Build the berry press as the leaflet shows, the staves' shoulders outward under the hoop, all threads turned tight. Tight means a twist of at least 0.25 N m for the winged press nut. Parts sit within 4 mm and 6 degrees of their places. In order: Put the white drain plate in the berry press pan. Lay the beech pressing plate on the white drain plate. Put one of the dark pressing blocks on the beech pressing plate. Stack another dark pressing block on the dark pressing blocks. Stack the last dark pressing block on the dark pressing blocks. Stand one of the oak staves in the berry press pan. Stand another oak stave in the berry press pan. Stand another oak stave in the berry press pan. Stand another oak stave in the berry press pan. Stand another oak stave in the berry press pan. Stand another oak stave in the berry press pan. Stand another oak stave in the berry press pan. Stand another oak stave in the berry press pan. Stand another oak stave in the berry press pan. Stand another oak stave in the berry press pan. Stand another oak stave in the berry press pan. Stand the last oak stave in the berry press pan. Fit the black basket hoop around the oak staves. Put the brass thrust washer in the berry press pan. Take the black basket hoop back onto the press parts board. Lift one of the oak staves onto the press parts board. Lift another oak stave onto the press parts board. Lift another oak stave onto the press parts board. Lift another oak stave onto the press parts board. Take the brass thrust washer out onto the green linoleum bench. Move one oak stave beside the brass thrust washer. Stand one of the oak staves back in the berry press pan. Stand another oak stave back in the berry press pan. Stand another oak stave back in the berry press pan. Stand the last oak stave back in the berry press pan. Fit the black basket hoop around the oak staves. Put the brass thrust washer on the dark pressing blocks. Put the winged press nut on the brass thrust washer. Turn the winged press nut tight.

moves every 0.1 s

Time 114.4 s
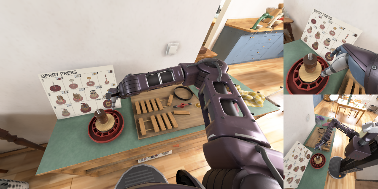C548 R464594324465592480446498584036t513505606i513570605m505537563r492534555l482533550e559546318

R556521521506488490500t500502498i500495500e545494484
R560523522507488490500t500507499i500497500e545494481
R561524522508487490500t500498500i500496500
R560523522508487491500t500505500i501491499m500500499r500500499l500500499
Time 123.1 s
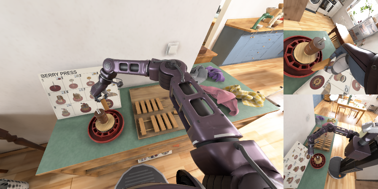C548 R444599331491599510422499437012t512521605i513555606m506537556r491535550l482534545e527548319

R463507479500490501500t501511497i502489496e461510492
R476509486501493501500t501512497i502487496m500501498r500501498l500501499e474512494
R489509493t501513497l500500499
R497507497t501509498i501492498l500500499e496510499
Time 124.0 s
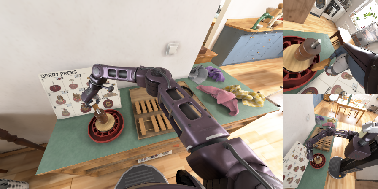C548 R435603327489599509428499431013t512521605i513555606m506537555r492535549l482534544e516554316

hold
hold
R501500499
hold
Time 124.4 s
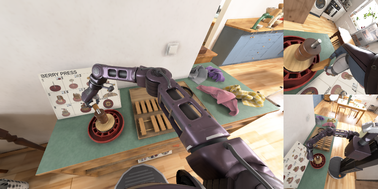C548 R435603327489599509428499431013t512520605i513555606m506537555r492535550l482534545e516554316

hold
hold
hold
R500501498
R501502496
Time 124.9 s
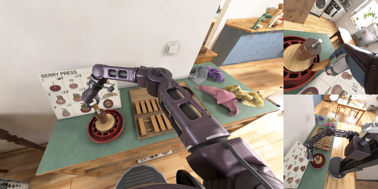C548 R435603327489599509428499431013t512520605i513555606m506537555r492535550l482534545e516554316

R501503495
R501503495
R501504497
R501505498
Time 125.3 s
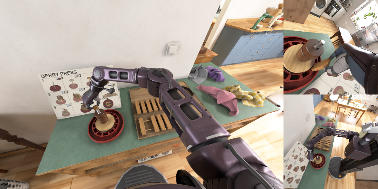C548 R436605326489599509428499431013t512520605i513555606m506537555r492535550l482534545e517554317

R500506499
R499506499
R499505500499500499500
R499505500
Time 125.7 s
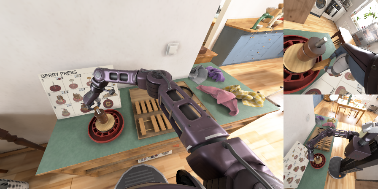C548 R436607326490599509428499431013t512520605i513555606m506537555r492535550l482534545e517556316

R499505500499500499500
R498506500499500499500
R498505501498500499500
R498505500
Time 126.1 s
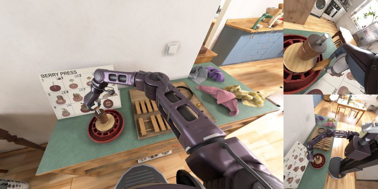C548 R435609326491599506428498431013t512520605i513555606m506537555r492535550l482534545e514558316

R499505500
R500505499
R500504499
hold
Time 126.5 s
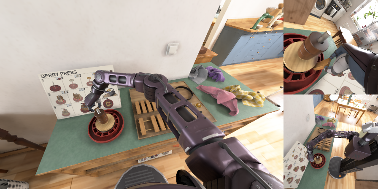C548 R435611326491599506428498431013t512520605i513555606m506537555r492535550l482534545e514559315

hold
R500499499500500499500
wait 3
Rt500503499i500497499
Rt499500500i500499500
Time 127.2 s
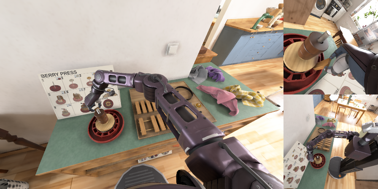C548 R435611326492600506428498431014t512520605i513555605m506537555r492535550l482534545e513559315

Rt500498500i500502500
Rt500496500i500504500
Rt500494500i500508500m500500502r500500501l500500501
Rt501497500i500506500m500499504r500500503l500500502
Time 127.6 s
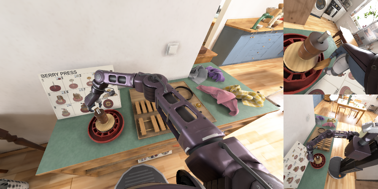C548 R435611326492599506428498431021t512515605i513561606m506537556r492535550l482534546e513559315

Rm500500505l500500502
Rt501501500m500500504r500500503l500500502
R500497499t500501500m500500503
R500492499i500499500r500500502l500500501
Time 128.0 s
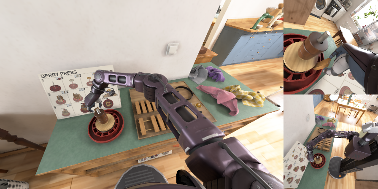C548 R435611326492600506428498431022t513516605i513563606m506536561r492535554l482534548e513559315

R500485499t500499500i500501500l500500501
R500480498t500499500
R500479498i500501500r500499501
R500482499
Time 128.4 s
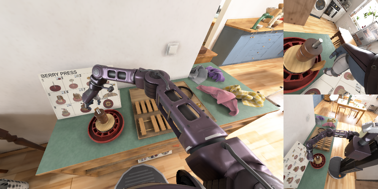C548 R436604326492599506428498431022t513515605i513564606m506536562r492534555l482534549e514556316

R500487499e499490501
hold
Rl500499501
hold
hold
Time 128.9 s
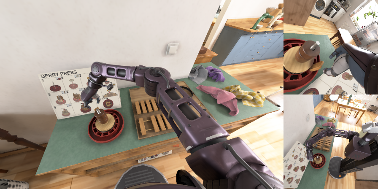C548 R436601326492600506428498431023t513515605i513564606m506536562r492534555l482533550e514553316

B500502500
Rl501500500 B500509500
B499520501
B499531502
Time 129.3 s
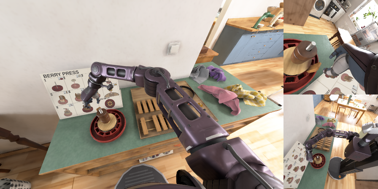C548 R435601326492599506428498431023t513515605i513564606m506536562r492534555l482533550e514553316

B499541502
B499549502
B498556503
B498562504
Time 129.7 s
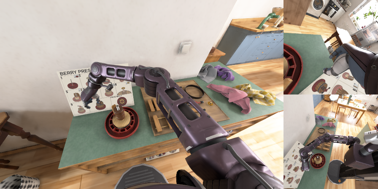C548 R435601326492600506428498431023t513515605i513564606m506536562r492534555l482533550e517553316

B498567504
B498569503
B498569503
B498569504
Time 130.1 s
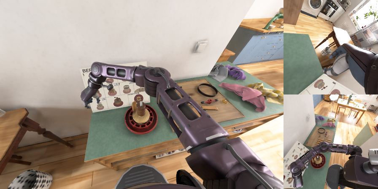C548 R436601326492600506428498431023t513515605i513564606m506536562r492534555l482533550e515553316

B498567504
B498563503
B498558503
B499550502
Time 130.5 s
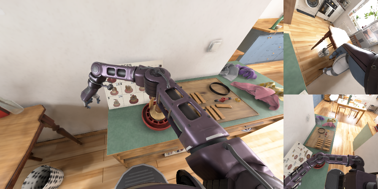C548 R436601326492600506428499431023t513515605i513564606m506536562r492534555l482533550e518553317

B499541502
B499532502
B499523501
B500512500
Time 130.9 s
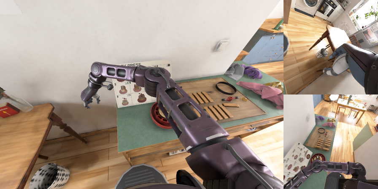C548 R436601326492600506428499431023t513515605i513564606m506536562r492534555l482533550e516553316

hold
R502499500
hold
hold
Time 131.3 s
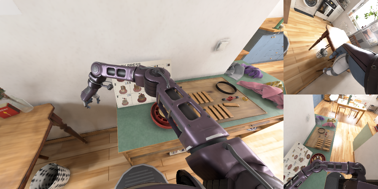C548 R435601326492599506428498431023t513515605i513564606m506536562r492534555l482533550e514553316

hold
hold
hold
R501499499500501500500
R507499501500504500500
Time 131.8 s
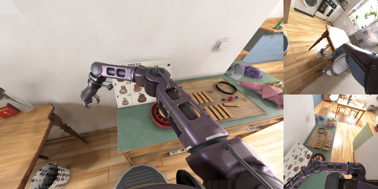C548 R435601326492600506427498431023t513515605i513564606m506536562r492534555l482533550e514553316

R517500504500509500500
R532500510500516500500
R545499514500523500500
R558499518499530499500e569481507
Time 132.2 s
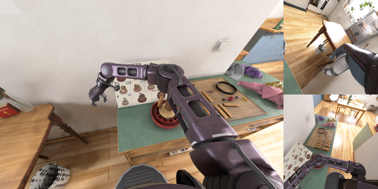C548 R444601329493599507418498443023t513515605i513564606m506536562r492534555l482533550e529551320

R566499519499534499500e574475500
R570499521499537499500e573474493
R570499521498537500500e567476487
R569500521498537500500e560477482
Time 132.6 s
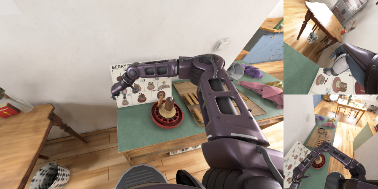C548 R472601339498600509400499491023t513515605i513564606m506536562r492534555l482533550e556542318

R569500522498537500500e553478479
R569500522499537499500
R570499522499537499500
R570499522499537500500e545501474
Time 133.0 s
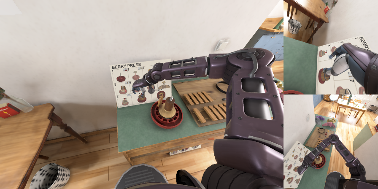C548 R499601348501600507408499540023t513515605i513564606m506536562r492534555l482533550e576535309

R569499521498537500500e543508473
R569500521498537500500
R570500520499537499500
R570501516499538499500
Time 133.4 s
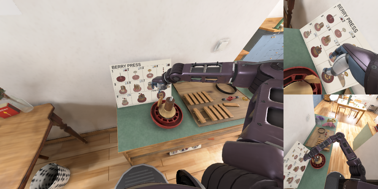C548 R526601356503600504438499578023t513515605i513564606m506536562r492534555l482533550e592538299

R571503510499538500500
R572507504500537500500
R573510500500537500500
R572514497499537499500
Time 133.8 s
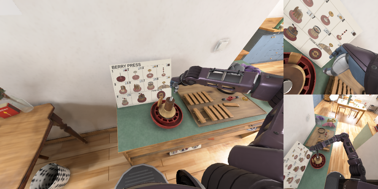C548 R554604359503600502482499598023t513515605i513564606m506536562r492534555l482533550e602544288

R572517496499537500500
R572518495499536500500
R572519495500536500500
R572519495500536499500
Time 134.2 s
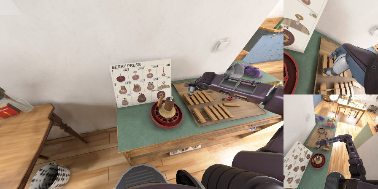C548 R582611358501600499530500595023t513515605i513564606m506536562r492534555l482533550e608549279

R571519495500536500500
R572519495499536500500
R572518495500536500500e498503505
R572518496500537500500e494504511
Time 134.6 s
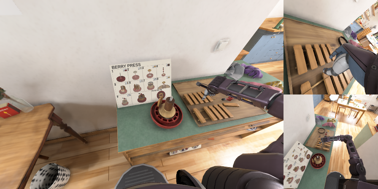C548 R609618356500600499570501571023t513515605i513564606m506536562r492534555l482533550e609551277

R570518496500536500500
R564517496500533499500
R556514496500529499500
R541510497501522499500
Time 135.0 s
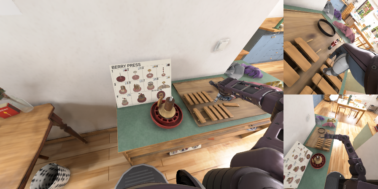C548 R635625355499600499594501534023t513515605i513564606m506536562r492534555l482533550e605554284

R527506498501515499500
R513502499
hold
R499499500500500500500
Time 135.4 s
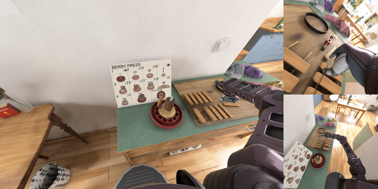C548 R642627355499600500598501522023t513515605i513564606m506536562r492534555l482533550e603556288

hold
hold
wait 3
R498499499
hold
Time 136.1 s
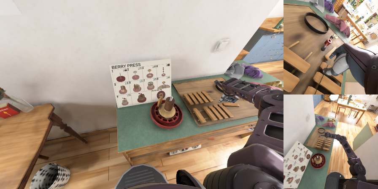C548 R642627355499600500598501522023t513515605i513564606m506536562r492534555l482533550e602556288

hold
hold
R500505501500501499500
R501511504
R502518505500501499500
